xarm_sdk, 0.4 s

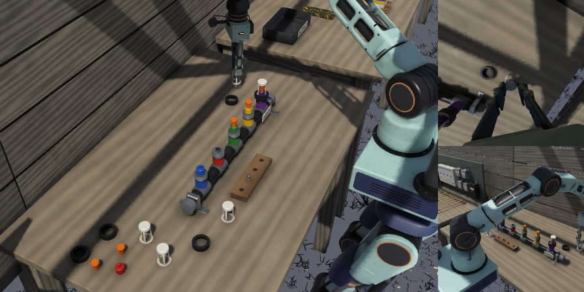R 646 -217 92, 1 0 -100, 71 -71 1, 28. Base. Camera -97 1059 1004, 41 -64 -65, -85 -53 -1
arm.set_servo_cartesian([646.3, -217.1, 92.0, 179.7, -0.3, 44.9])
arm.set_gripper_position(175)
base.move(0.0, 0.0, 0.0)

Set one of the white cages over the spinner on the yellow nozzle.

arm.set_servo_cartesian([601.4, -161.5, 151.8, 179.9, -0.1, 45.0])
arm.set_gripper_position(157)
base.move(-0.2, -0.1, 0.0)
